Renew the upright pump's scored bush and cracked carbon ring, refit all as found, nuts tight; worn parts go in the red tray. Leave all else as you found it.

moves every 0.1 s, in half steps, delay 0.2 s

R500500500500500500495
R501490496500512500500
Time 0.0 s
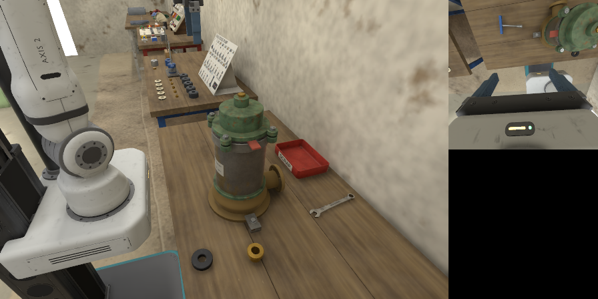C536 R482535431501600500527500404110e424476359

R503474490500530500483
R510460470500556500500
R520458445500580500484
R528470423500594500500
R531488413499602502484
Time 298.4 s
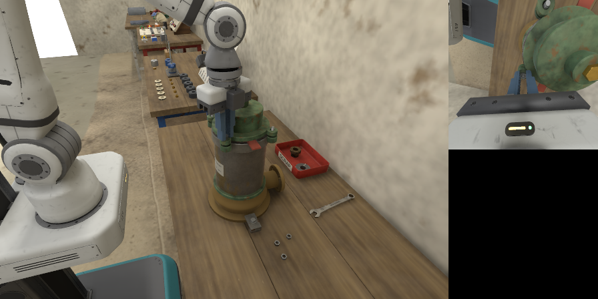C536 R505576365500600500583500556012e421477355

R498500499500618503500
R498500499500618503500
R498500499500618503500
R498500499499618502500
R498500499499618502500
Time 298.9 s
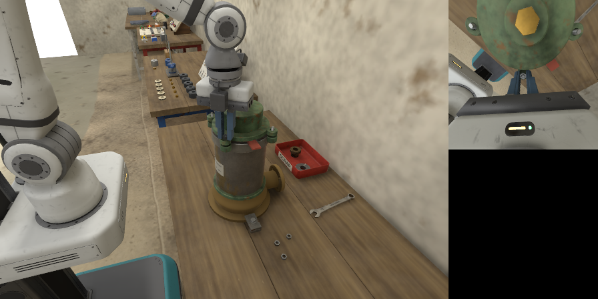C536 R505576365500600500590500457012e422477355

R497500498499618502500
R497500498500616503500
R497500498500616503500
R497500500500616503500
R497500500499618502500
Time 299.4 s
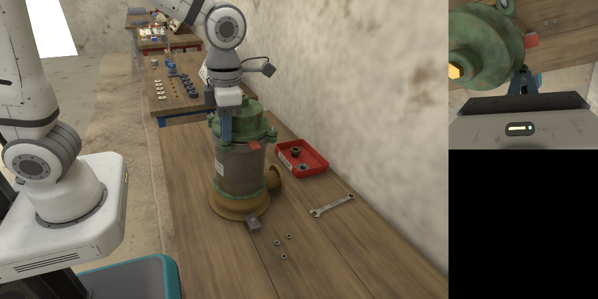C536 R505576365500600500507500400012e422477355

R497500500499618502500
R497500500500616500500
R497500500500616500500
R497500500502616501500
R497500500502616501500
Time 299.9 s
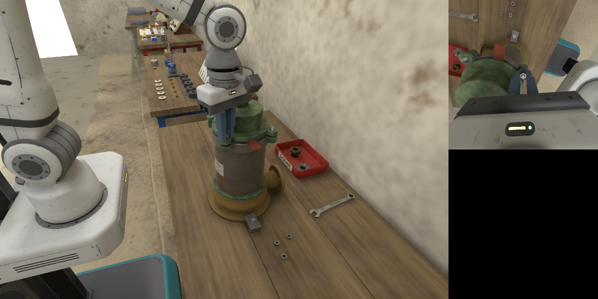C536 R505576365501600500417500445012e422477355

R497500500500616503500
R497500500499616502500
R499500502499618502500
R499500502500618500500
R500500500502610501500
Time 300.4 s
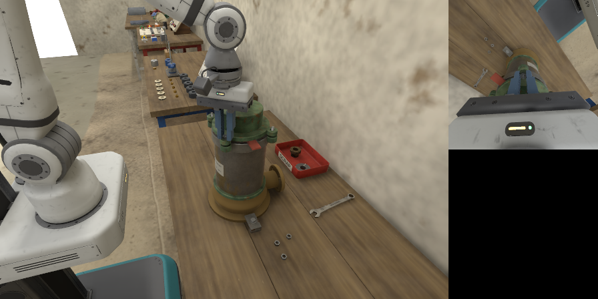C536 R505576365500600500410500545012e421477355

R500500500502570501500
R500500500500528500510
hold
hold
hold
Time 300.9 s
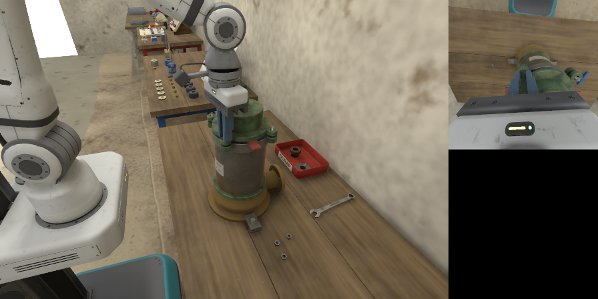C536 R505577365500600500454500589014e422477355

hold
hold
R500480500500492500500
R502464494500482500500
R509462474500462500500
R518478453500442500500
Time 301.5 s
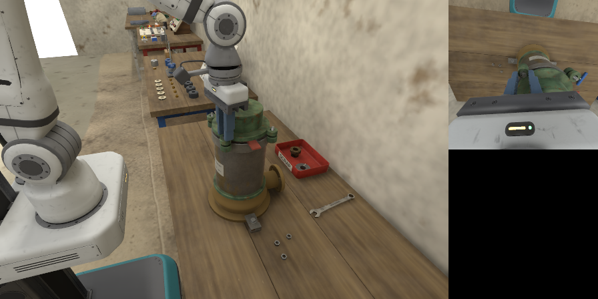C536 R505574365500600500451500587022e421477354

R531508433500418500500
R539536419500400500503
R546560420500390500500
R548574428500388500500
R548584444500386497500
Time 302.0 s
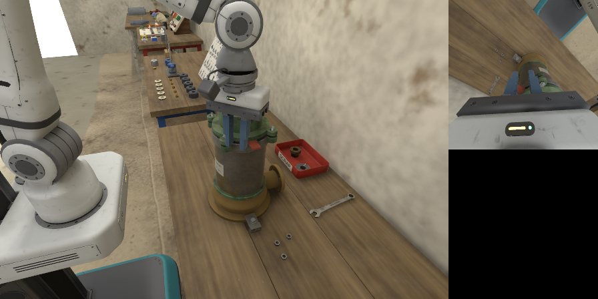C536 R512575350500600500407500538024e425478352

R550592455500386497500
R548596467500386497500
R549600479498386499500
R547602491498386499500
R546602502498390499503
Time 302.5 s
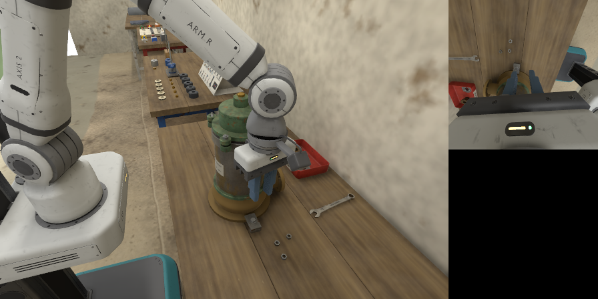C536 R525598337500600501420500441025e447485347

R543602513501412498500
R540600520501438498500
R531592522500466497500
R523578520498488499500
R512556514
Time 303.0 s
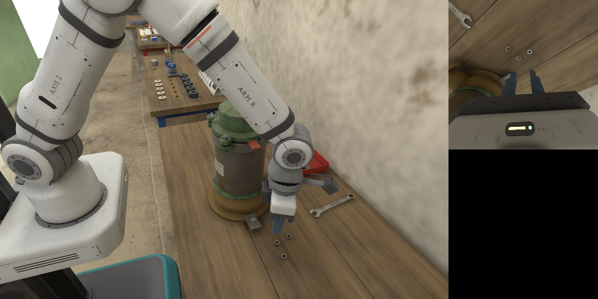C536 R536625339500600500485500401028e469499345

R505538506
R500518500
hold
hold
hold
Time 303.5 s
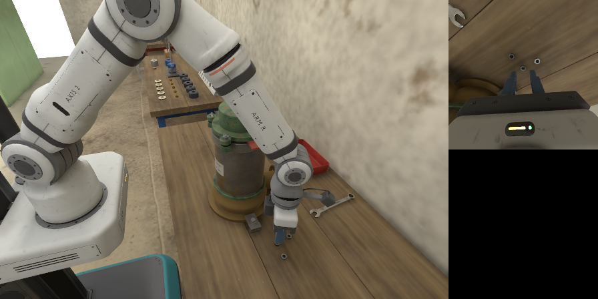C536 R539637342500600500487500401028e479507346

hold
R500514500500500500497
R500530500
R502538501
R502534501
R499526502
R497520500
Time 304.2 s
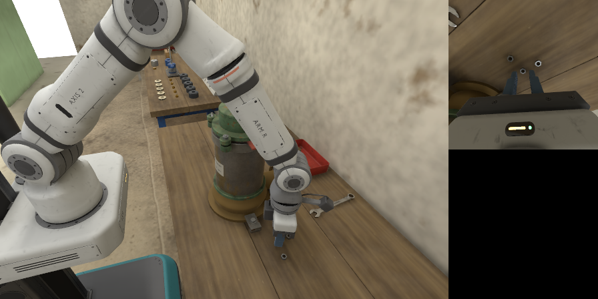C536 R539642342500600500487500401025e481510346

R500512500
hold
R500500500
R498498499500500500475
hold
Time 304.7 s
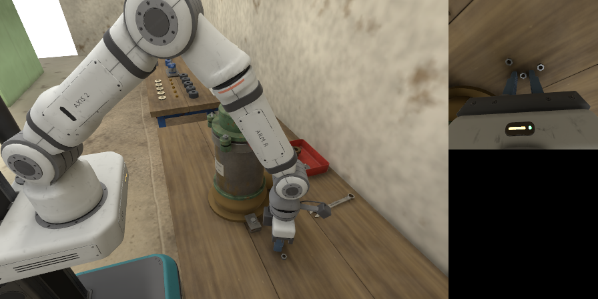C536 R539646342500600500487500401025e484513346

R500500500
hold
hold
hold
hold
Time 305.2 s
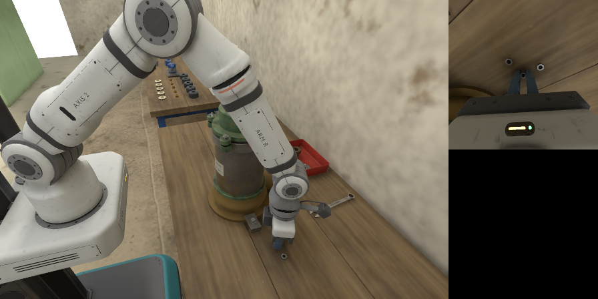C536 R539646342500600500487500401012e483513346

hold
R502480501500488500500
R504458505500474500500
R513430515501444498500
R521414526501414498500
R526402535500396500500
R525400539500392500500
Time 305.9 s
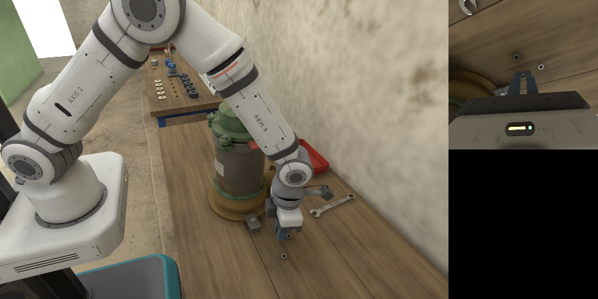C536 R540636344501600500516500401012e480509347

R523400543500390500500
R519400545500388500500
R513400548500388500500
R511400551500390500500
R505402552501390498500
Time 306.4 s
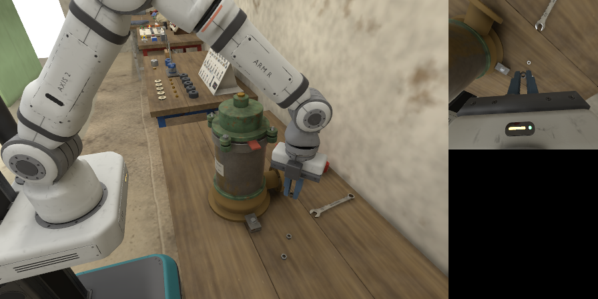C536 R546610355500600500591500459012e470499353

R503402552501388498500
R496404555502388501500
R493406558500388500500
R487408560500388500500
R481408561501388498500
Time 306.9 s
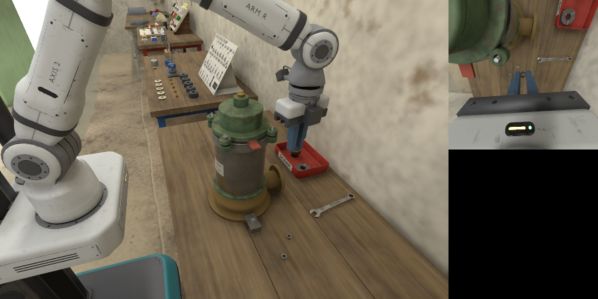C536 R546584369500600500584500555012e461492358

R474412563502390501500
R469416567500394500500
R461426571500418500500
R450436572502446501500
R444460570502468501500
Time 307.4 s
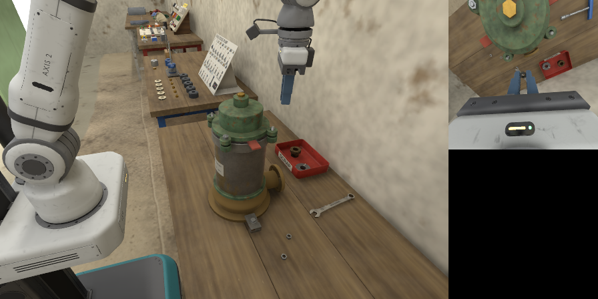C536 R540561386500600499502501600012e452488363

R442490566500478500500
R449532554500486500500
R459562537502492501500
R478570519502496501500
R490562507
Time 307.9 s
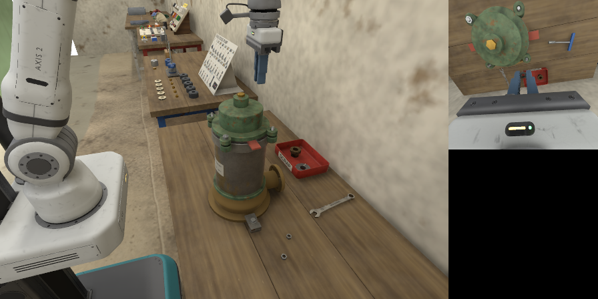C536 R526558402500600500477501597012e442484367

R497548500
R498534499
R500516500
R500506500
hold
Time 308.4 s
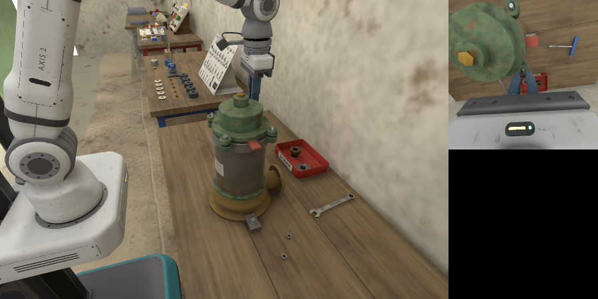C536 R524571404500600500476500597012e443484368

hold
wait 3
R498506499
R498516499
R498520499
R500516500500508500500
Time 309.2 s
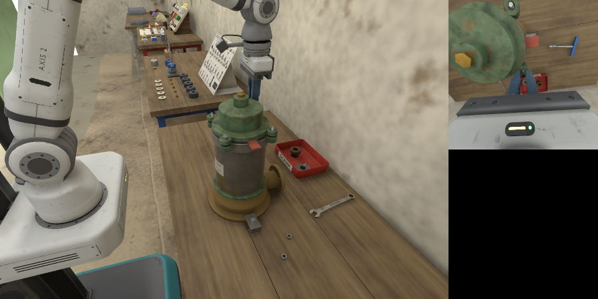C536 R524573404500600500476500597012e443484368

R499510502500550500500
R499508502499596502500
R499508502499620502500
R499508502499624502500
R499508502499626502500
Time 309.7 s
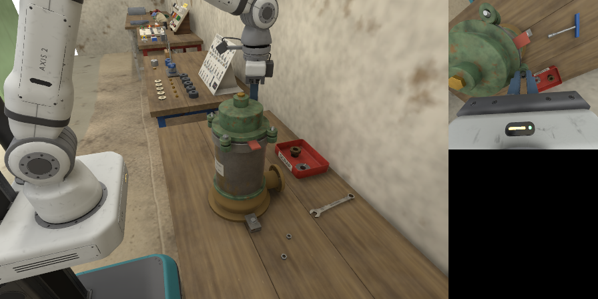C536 R524575404500600500520500598012e444485369

R500508500500626503500
R500508500500626503500
R500508500499626502500
R498506499499626502500
R498506499499626502500
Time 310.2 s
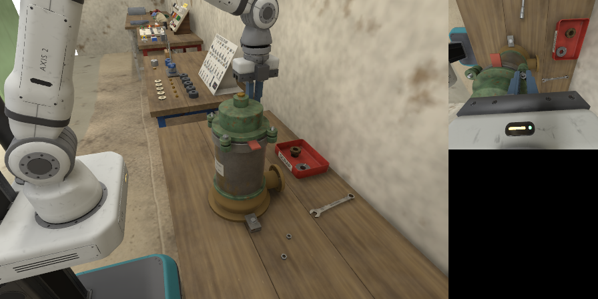C536 R524575404500600500597500524012e444485369

R498506499499626502500
R498506499500626503500
R498504499500626503500
R498504499500626503500
R498504499499626502500
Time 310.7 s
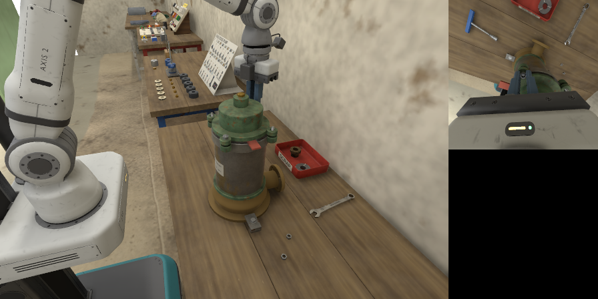C536 R524575404501600500564500423012e444485369

R498504499499626502500
R498502499500624503500
R497502500500624503500
R497502500499626502500
R497502500499626502500
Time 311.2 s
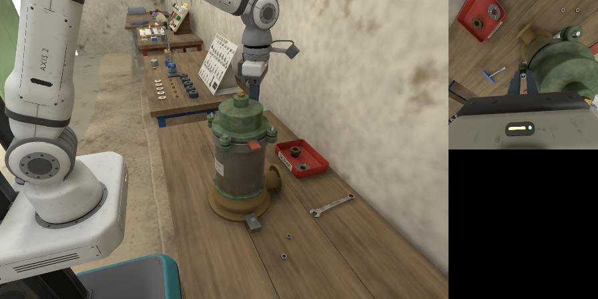C536 R524575403500600500459500409012e444485369

R497502500499624502500
R497502500500624500500
R497502500500624500500
R497502500502624501500
R497502500500624503500
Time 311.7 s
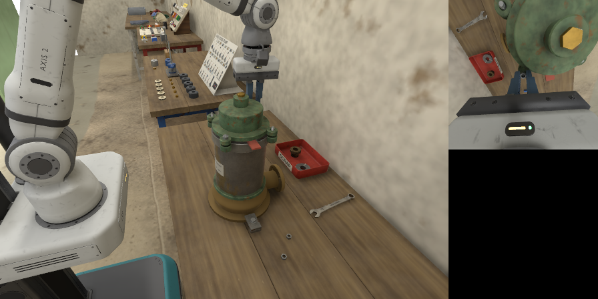C536 R524575403501600500400501498012e444485369

R497502500500616503510
R497502500499576502500
R497502500500530500500
hold
R500498500
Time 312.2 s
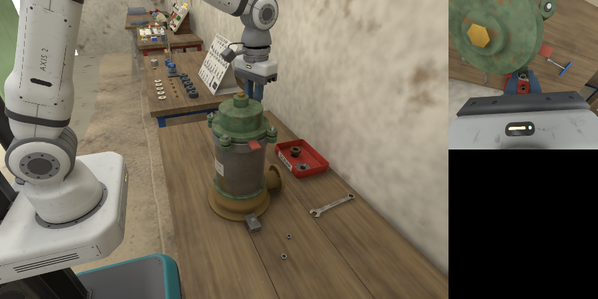C536 R524575403500600500436500577022e444485369

hold
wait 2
R500500500500450500500
R500500500500400500500
R502500501500378500500
R502500501500378500500
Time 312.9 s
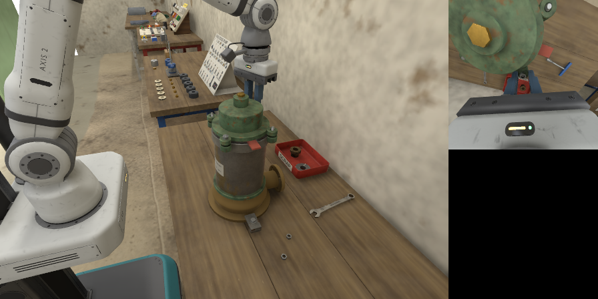C536 R524575404500600500427500568022e444485369

R500500500501376498500
R500498500501376498500
R501498498500376500500
R501500498500376500500
R500500500500376500500
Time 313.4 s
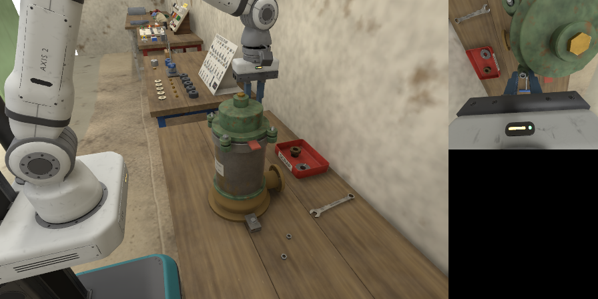C536 R524575404501600500406501465022e444485369

R500498500501376498500
R500500500501376498500
R500500500500376500500
R500500500500376500500
R500500500500376500500
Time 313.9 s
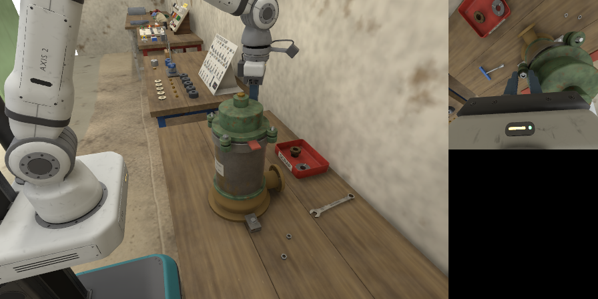C536 R524575404500600500490500400022e444485369

R498500499500376500500
R500500500501376498500
R500500500501376498500
R500500500501376498500
R500498500500376500500
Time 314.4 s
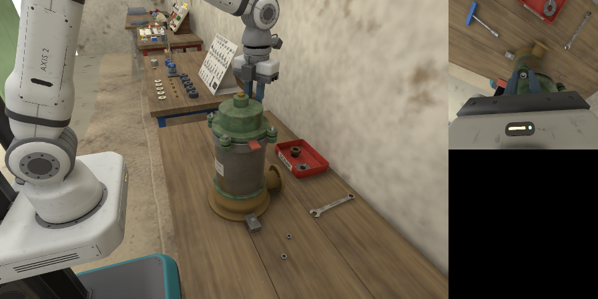C536 R524575404500600500585500448022e444485369

R500498500498376499500
R500500500501376498500
R498500499501376498500
R498500499501376498500
R500500500500384500478
